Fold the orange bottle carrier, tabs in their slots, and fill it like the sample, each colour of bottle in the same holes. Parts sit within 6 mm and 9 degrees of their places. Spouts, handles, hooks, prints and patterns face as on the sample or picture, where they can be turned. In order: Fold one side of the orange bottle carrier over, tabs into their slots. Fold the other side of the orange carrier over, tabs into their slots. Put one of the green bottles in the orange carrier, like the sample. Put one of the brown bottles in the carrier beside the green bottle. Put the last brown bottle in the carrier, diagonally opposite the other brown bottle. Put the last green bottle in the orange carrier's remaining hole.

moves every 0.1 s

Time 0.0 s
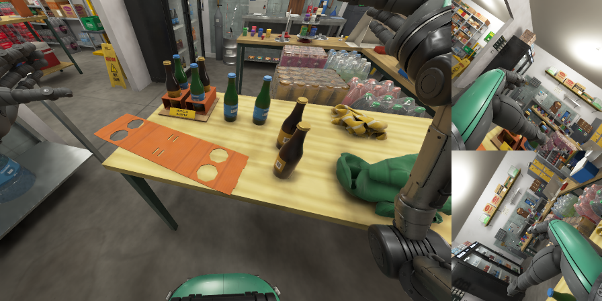C546 R560498344451485586587496549096t515488623i521606624m504606625r487607622l472604602e589584266 L418525329570493571567540438096t515512623i521394624m504394625r487393622l472396602e411595217

hold
R500497499e494501501 L500497499
R500492498e481500502 L500491499e500493500
R500485498e472496501 L500485498501500500500e500486499
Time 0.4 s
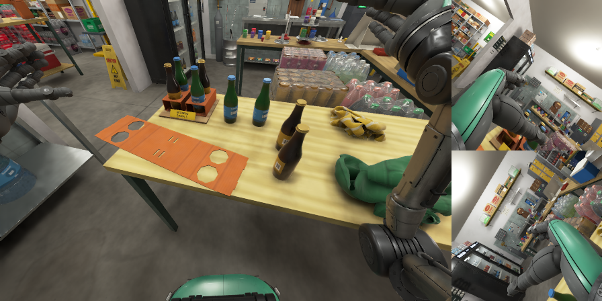C546 R560498345451485586587496549096t515488623i521606624m504606625r487607622l472604602e585586267 L418524330570493571567540438096t515512623i521394624m504394625r487393622l472396602e411596218

R500479498501500500500e470489499 L500480498e501480498
R500475498e471483499 L500475498e500477501
R500473499e473479501 L500472499e499477503
R500477500e478479498 L500477500e500477501
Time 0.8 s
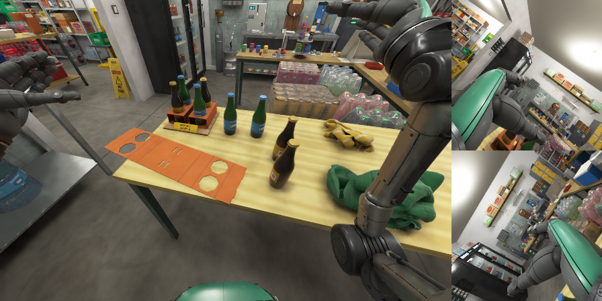C543 R559497349451484586587496549096t515488623i521606624m504606625r487607622l472604602e573590273 L418524334570492571567541438096t515512623i521394624m504394625r487393622l472396602e411598224

R500480501e483480495 L500480501e501478498
R500481500e484480494 L500480500e501478498
R500480500e485480495 L500480500e501478498
R500480500e485479495 L500480500e501478499
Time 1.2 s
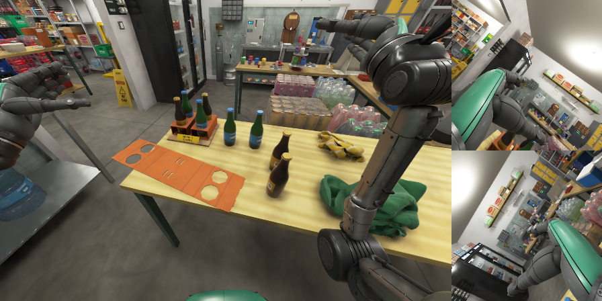C541 R559499353451484586587496549096t515488623i521606624m504606625r487607622l472604602e565590275 L418526338570492571567541438096t515512623i521394624m504394625r487393622l472396602e411597227

R500480500e485479495 L500480500e500478499
R501480501e486479496 L500480501e500478499
R501481501e486479495 L500481501e500479499
R500481501e485478496 L500480500e501479499
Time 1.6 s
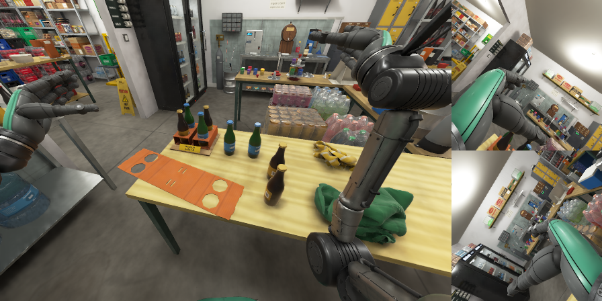C539 R560501357451484586587496549096t515488623i521606624m504606625r487607622l472604602e559592277 L418527342570492571567541438096t515512623i521394624m504394625r487393622l472396602e411599231

R499481501e485478496 L500481500e501479498
R499482501499500500500e485478496 L500482501e500478498
R500482501e483478495 L500482501e500478498
R501484500e481479493 L500484500e500478496
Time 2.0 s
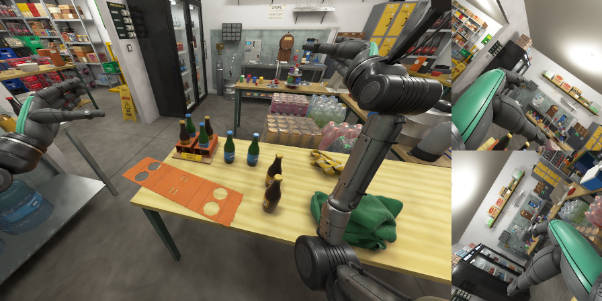C537 R559502361451485586587496549096t515488623i521606624m504606625r487607622l472604602e552593279 L418529345570492571567541438096t515512623i521394624m504394625r487393622l472396602e411600233

R500489500e481483491 L500489500499500500500e500481495
R500496501e483490494 L500495501e500490497
R500500501e489497499
Re496500502
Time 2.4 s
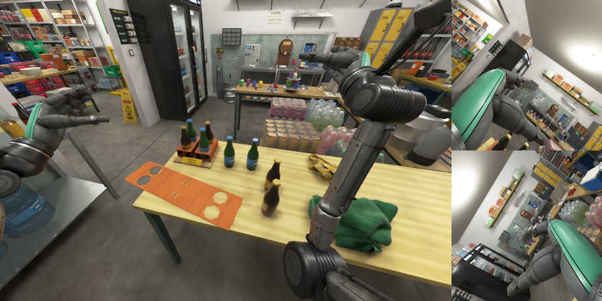C536 R559505362451485586587496549096t515488623i521606624m504606625r487607622l472604602e546592277 L418532347570493571567540437096t515512623i521394624m504394625r487393622l472396602e411599233

hold
hold
hold
B500502499
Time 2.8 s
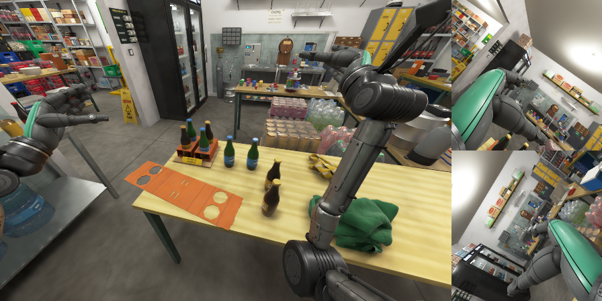C536 R559505362451485586587496549096t515488623i521606624m504606625r487607622l472604602e545592277 L418531346570493571567540437096t515512623i521394624m504394625r487393622l472396602e411599233

B500507496
B499513493
B499519489
B499525486
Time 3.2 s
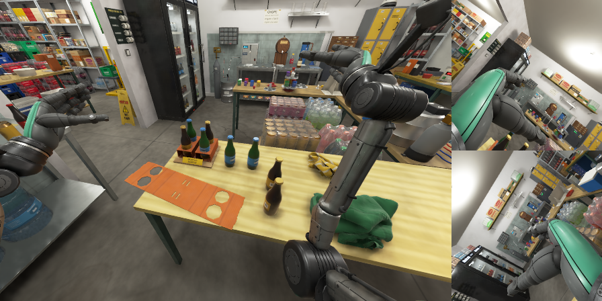C536 R559505362451485586587496549096t515488623i521606624m504606625r487607622l472604602e546592278 L418531346570493571567540437096t515512623i521394624m504394625r487393622l472396602e412599232

L497500499 B500530483
B499535481
B499539478
B499543475
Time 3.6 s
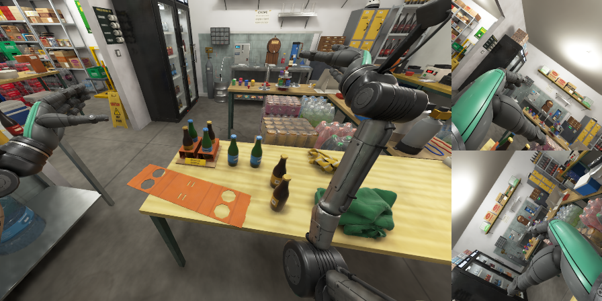C536 R559505362451485586587496549096t515488623i521606624m504606625r487607622l472604602e547592278 L417531346570493571567540437096t515512623i521394624m504394625r487393622l472396602e413599232

B500547473
B500550472
B499553471
B499555469
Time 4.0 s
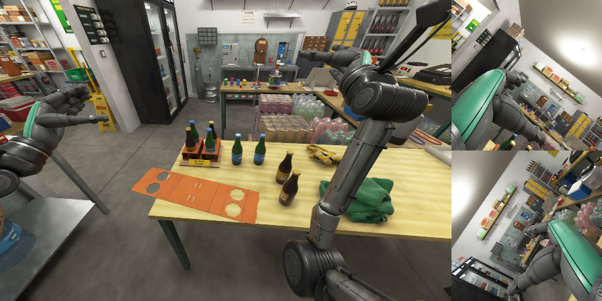C536 R559505362451485586587496549096t515488623i521606624m504606625r487607622l472604602e548592278 L417531346570493571567540437096t515512623i521394624m504394625r487393622l472396602e414599232

B499556468
B500557468
B500557468
B499557468
